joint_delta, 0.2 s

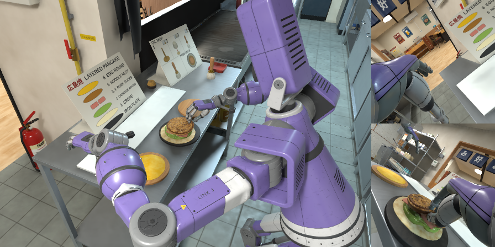R joints 54 68 -47 109 124 -17 -63, 508 -174 63, 37 44 -82, 52 63 57, 2, tips 15 39 123, 21 57 125, 4 57 126, -12 53 122. L joints 103 73 -73 107 50 -49 46, 602 336 190, 34 0 -94, -94 0 -34, 96, tips 15 12 123, 21 -106 124, 4 -106 125, -13 -107 122. Torso joints 424. Base. Camera -31 699 824, 44 -67 -60, -83 -56 2

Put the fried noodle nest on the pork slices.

R499503502502501500501511t500493501i500504500m500504499r500507500 B500500500
